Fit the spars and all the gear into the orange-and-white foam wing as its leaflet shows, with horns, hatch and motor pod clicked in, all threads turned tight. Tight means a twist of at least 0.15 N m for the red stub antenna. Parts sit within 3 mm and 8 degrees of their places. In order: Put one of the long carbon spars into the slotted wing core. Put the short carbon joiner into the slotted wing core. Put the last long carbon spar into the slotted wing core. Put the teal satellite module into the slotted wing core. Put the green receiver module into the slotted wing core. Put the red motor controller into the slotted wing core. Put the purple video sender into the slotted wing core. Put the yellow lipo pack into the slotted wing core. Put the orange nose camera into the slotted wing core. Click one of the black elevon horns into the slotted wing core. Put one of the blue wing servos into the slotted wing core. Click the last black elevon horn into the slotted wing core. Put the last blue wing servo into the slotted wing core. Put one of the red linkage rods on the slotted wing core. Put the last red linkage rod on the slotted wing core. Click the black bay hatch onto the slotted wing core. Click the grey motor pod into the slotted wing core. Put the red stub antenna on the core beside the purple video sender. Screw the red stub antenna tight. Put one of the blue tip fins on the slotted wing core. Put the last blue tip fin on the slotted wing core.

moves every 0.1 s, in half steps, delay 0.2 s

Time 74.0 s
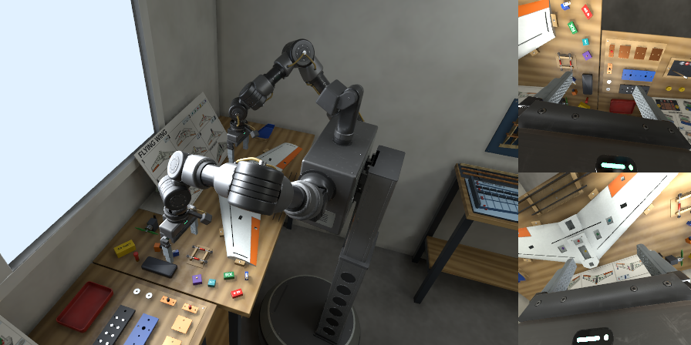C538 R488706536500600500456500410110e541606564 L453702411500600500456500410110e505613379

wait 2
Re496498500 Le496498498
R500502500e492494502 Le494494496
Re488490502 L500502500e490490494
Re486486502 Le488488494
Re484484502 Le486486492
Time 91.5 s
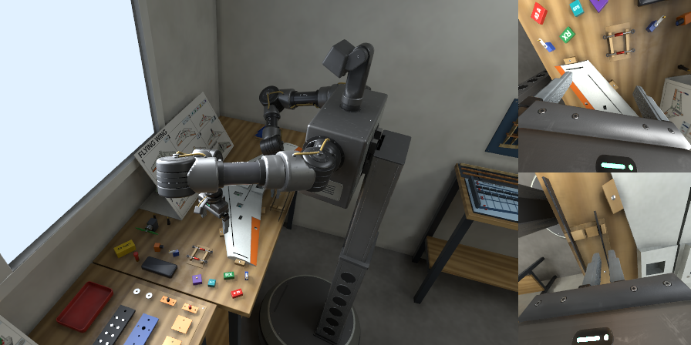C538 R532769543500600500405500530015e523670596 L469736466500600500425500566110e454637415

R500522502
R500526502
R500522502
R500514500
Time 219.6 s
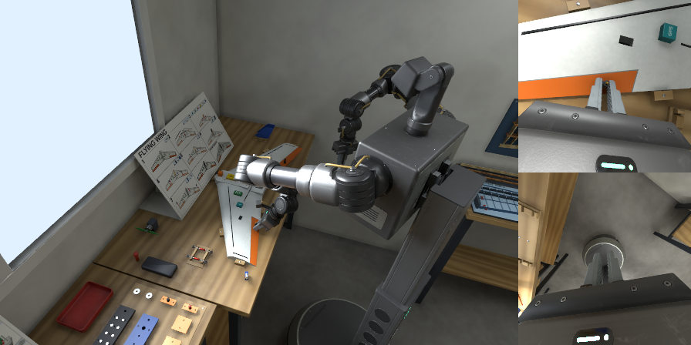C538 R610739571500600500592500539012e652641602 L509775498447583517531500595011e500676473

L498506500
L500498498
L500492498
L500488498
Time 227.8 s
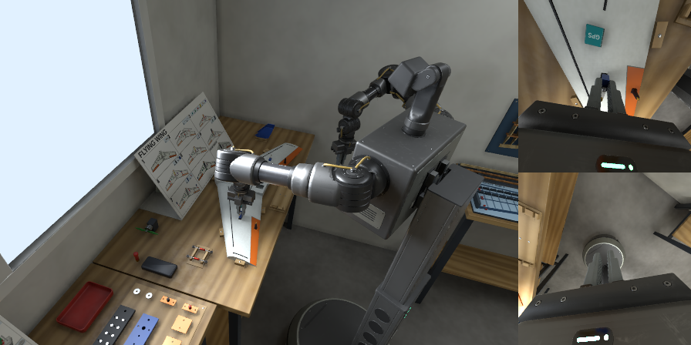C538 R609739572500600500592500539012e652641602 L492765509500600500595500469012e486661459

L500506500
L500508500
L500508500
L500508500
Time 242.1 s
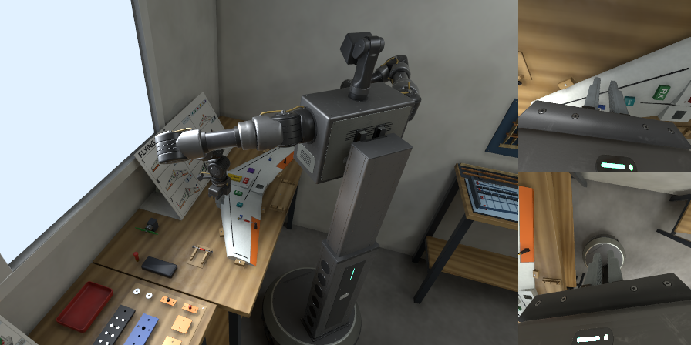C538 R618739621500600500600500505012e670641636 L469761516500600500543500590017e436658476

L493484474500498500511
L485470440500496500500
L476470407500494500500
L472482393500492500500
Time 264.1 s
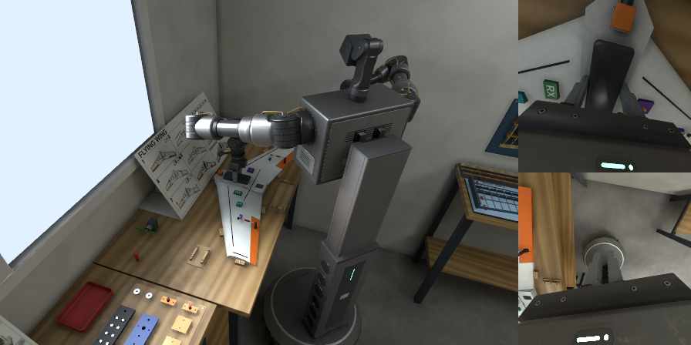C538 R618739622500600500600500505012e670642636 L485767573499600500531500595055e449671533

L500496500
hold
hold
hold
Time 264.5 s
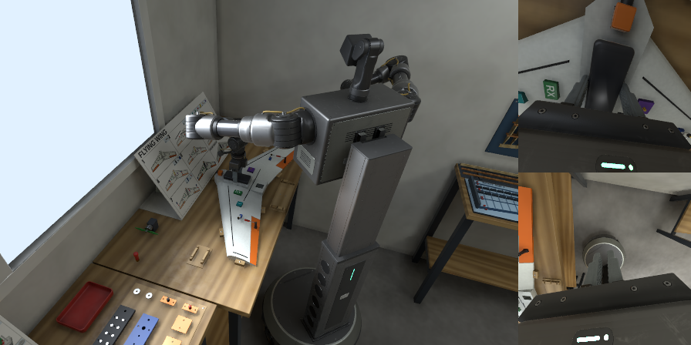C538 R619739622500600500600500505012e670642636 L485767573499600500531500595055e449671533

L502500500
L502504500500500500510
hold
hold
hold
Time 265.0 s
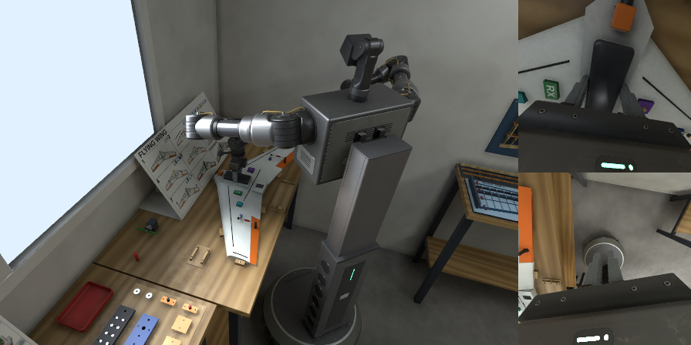C538 R619739622500600500600500505012e670642636 L485768573499600500531500595055e449671533

L500500498
hold
hold
hold
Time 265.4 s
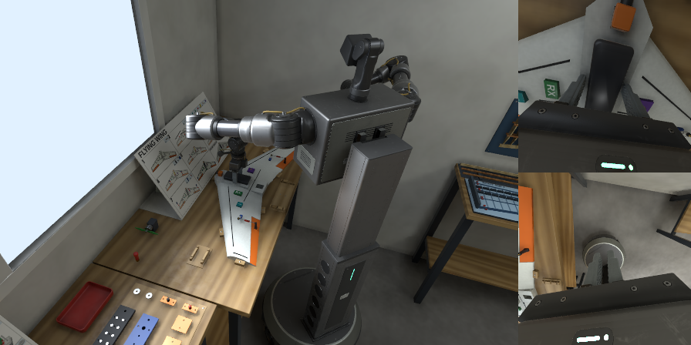C538 R619739622500600500600500505012e670642636 L485767573499600500531500595065e449671533

L494470490500506500500
L487444478500514502485
L467442449502526506500
L450462419504534508500
L436480401504540508500
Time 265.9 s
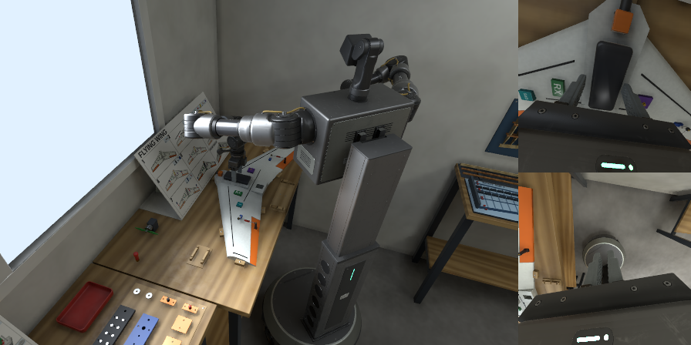C538 R619739622500600500600500505012e670642636 L484762571499600500535500594065e447668531

L434488398504540508500e461474381
L432496398504542508500e467474369
L434498402506542508500
L434500404506540506500
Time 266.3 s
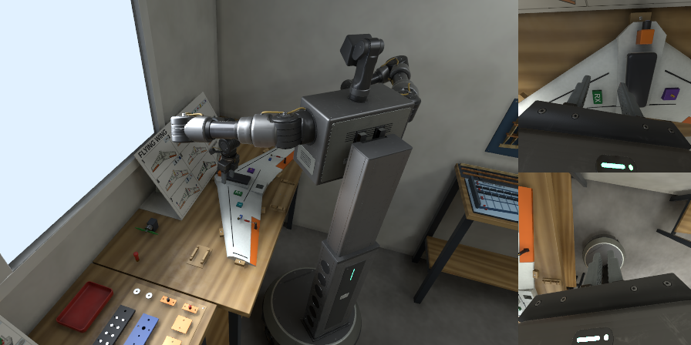C538 R619739622500600500600500505012e670642636 L474757556494600504554500584050e438662511

L430498404508540506500
L424498408508542506500
L420498410508542506500
L418500416508542506500
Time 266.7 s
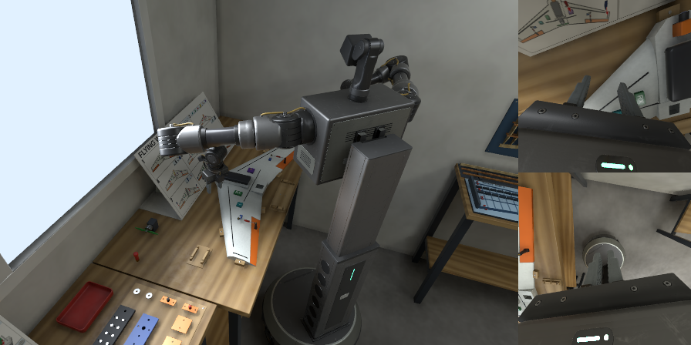C538 R619739622500600500600500505012e670642636 L460757537492599510576500565050e435657482

L414500422510542504500
L412498428510542504500
L408498430510542504500
L404498432510542502500
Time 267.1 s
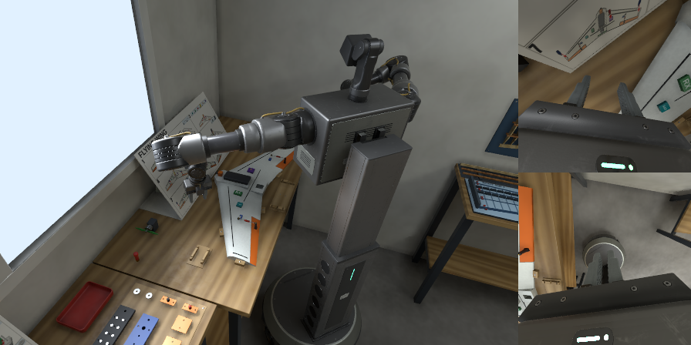C538 R619739622500600500600500505012e670642636 L442757518492598519592500538050e440650457

L399500436510542502500
L401502440510542502500
L401504442510542502500
L403506446510540500500
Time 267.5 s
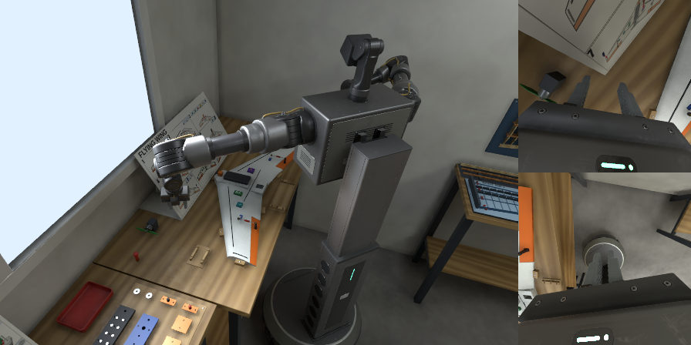C538 R619739622500600500600500505012e670642636 L423756505498596527599500510050e445646446

L411512452508536500500
L431522464506532498500
L452528479504524500500
L474520493504514500500
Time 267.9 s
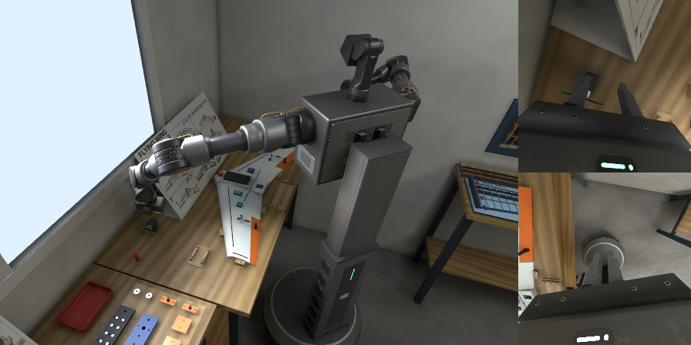C538 R619739622500600500600500505012e670642636 L403758494506594533599500483050e443648451

L492508496
hold
hold
hold
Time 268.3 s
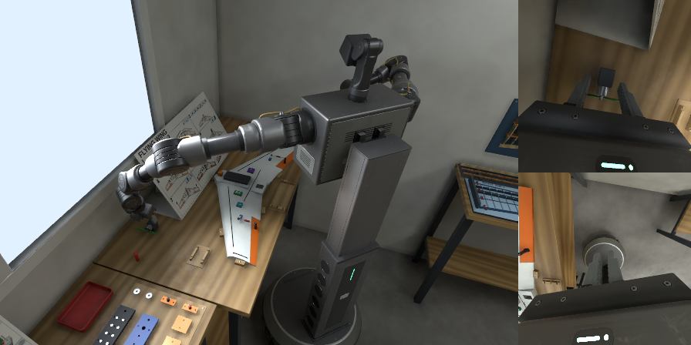C538 R618739622500600500600500505012e670642636 L397762492510593535596500472050e440654458

L504516506498502500500
L508534512
L510542516500502500500
L506538514
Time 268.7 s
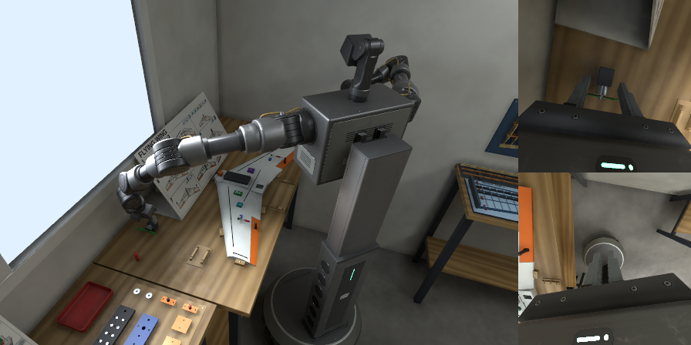C538 R619739622500600500600500505012e670642636 L397762492510593534596500472050e440654458

L504530510
L504526508
L502514504
L502506502
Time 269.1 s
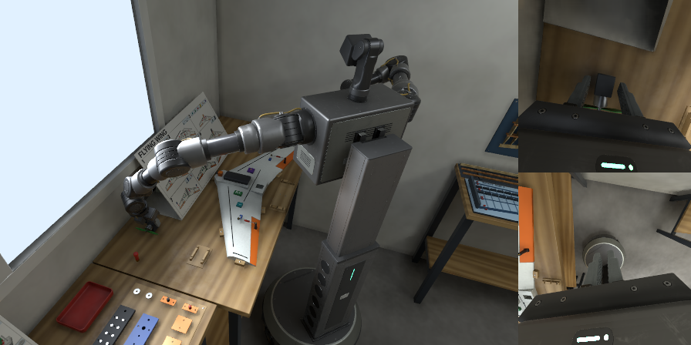C538 R619739622500600500600500505012e670642636 L398770495511593534596500471050e439659462

hold
L500498500500500500460
L500498500500500500460
L500500500500500500460
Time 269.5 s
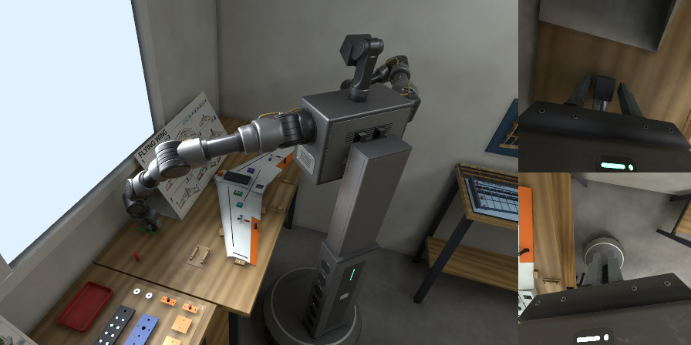C538 R619739622500600500600500505012e670642636 L399772495511593534596500471050e439660463

L500500500500500500467
hold
hold
L498470496500496500500
L498438492500492500500
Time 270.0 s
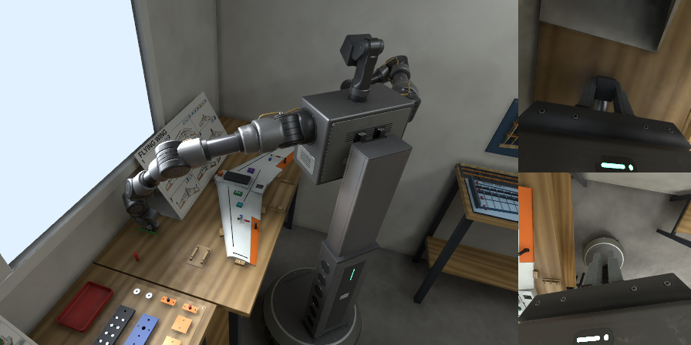C538 R619739622500600500600500505012e670642636 L399772495511593534596500471029e439660463

L510412494500486500500
L534410505500480500500
L564428517500476500500
L587456528500476498500
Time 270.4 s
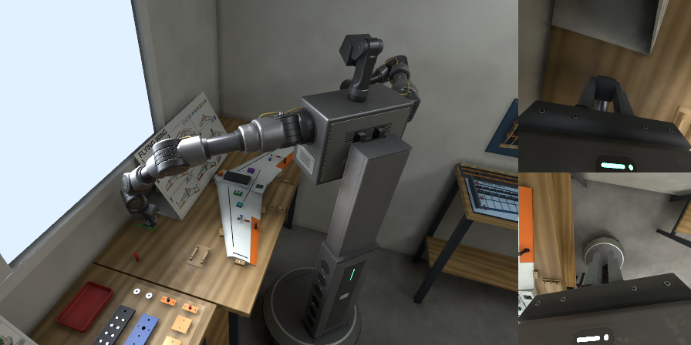C538 R618739622500600500600500505012e670642636 L398764494509593535597500474029e440653457

L601480534502476498500
L605490534502476498500e525480459
L605496534500476500500e519488470
L603498540500476500500e510498484
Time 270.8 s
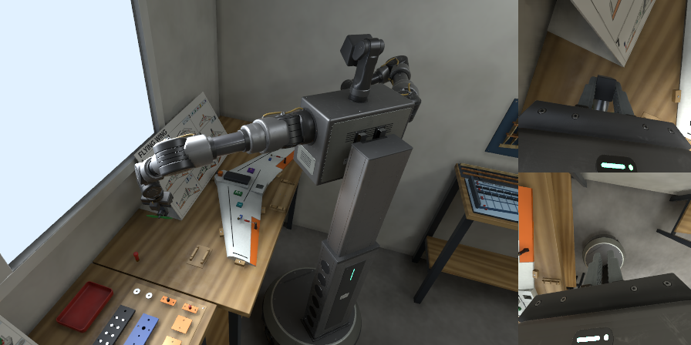C538 R619739622500600500600500505012e670642636 L412752498503594535600500490029e446643443

L603500548500476500500
L597500554502476498500
L593500562502476498500
L588500570500476498500
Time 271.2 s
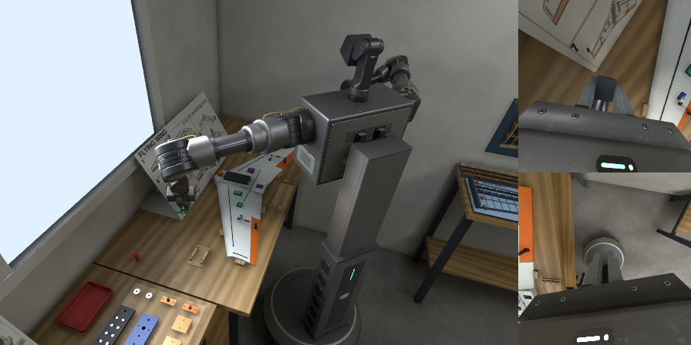C538 R619739622500600500600500505012e670642636 L432751505497594535600501507029e449642439

L582500576500476500500
L576500582500476500500
L570502586500476500500
L568504588500476500500
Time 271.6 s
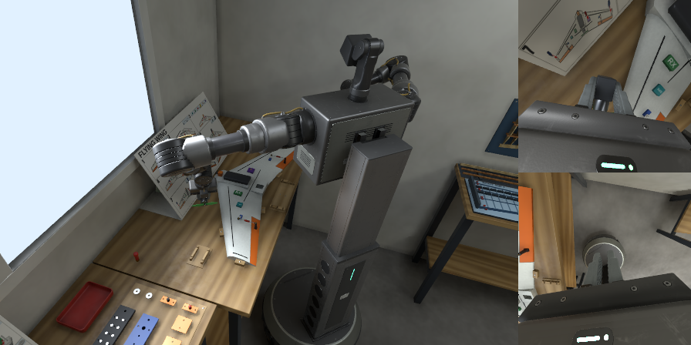C538 R619739622500600500600500505012e670642636 L453751519491593535597500526029e444647448

L564508585500476500500e469558645
L558514577500478500500e479550654
L545522559500482500500
L531528539500486500500
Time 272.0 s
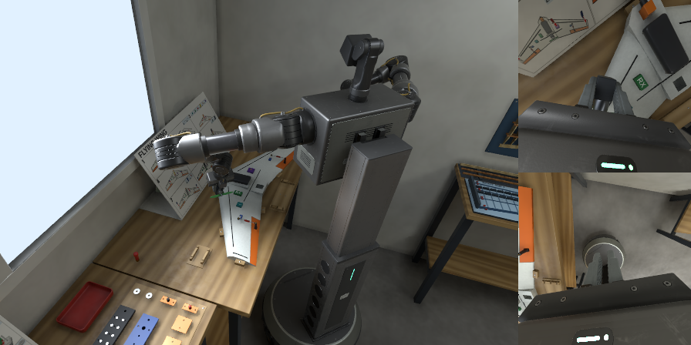C538 R619739622500600500600500505012e670642636 L465752534486593533592500539029e437658471

L516520518
L506508504500496500500
hold
hold
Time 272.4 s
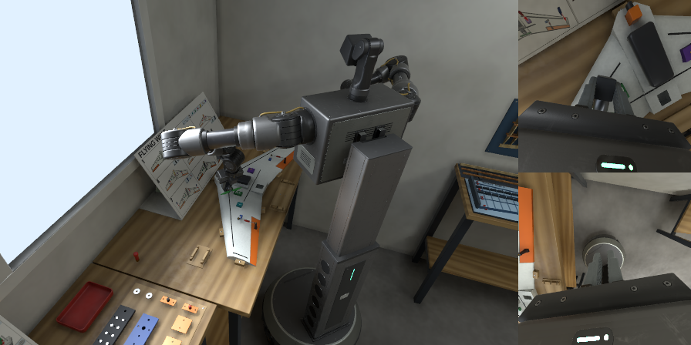C538 R619739622500600500600500505012e670642636 L474757545482593531587500550029e436665491

hold
B500500505
B500500520
L500500496 B500500538
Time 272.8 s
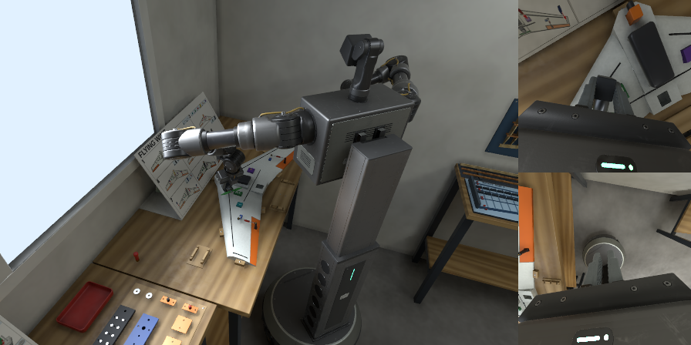C538 R619739622500600500600500505012e670642636 L474757545482593531586500551029e436665492

R494498498 B500500550
B500500551
B500500541
B500500521
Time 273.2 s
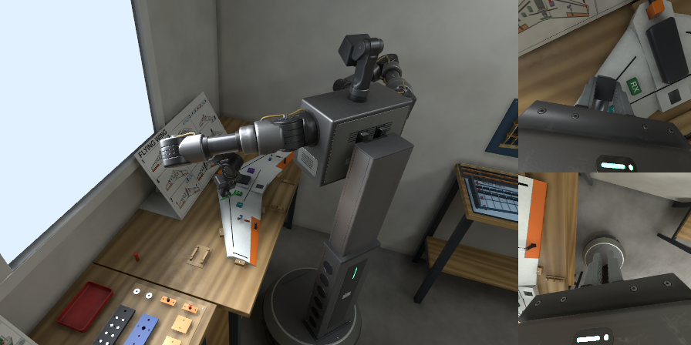C538 R607739624500600500599500515012e657642642 L470757533479593529581500558029e438665476

R508502502 L504498504
hold
L502498504
hold
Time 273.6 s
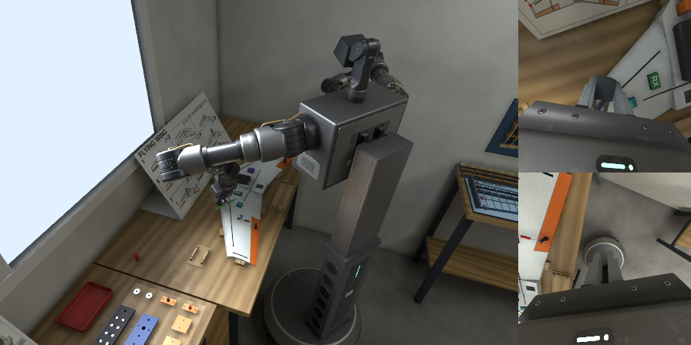C538 R597739624500600500597500523012e646642647 L468757523477593528576500565029e440665464

hold
hold
hold
hold
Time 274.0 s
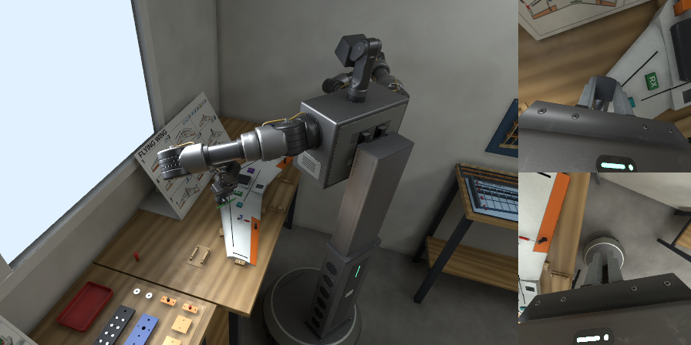C538 R598739624500600500597500522012e646642647 L468757524477593528577500564029e440665465

L522484518500492500500
L541472535500484498500
L557472555500480500500e497486716
L561482563498478502500e526476759
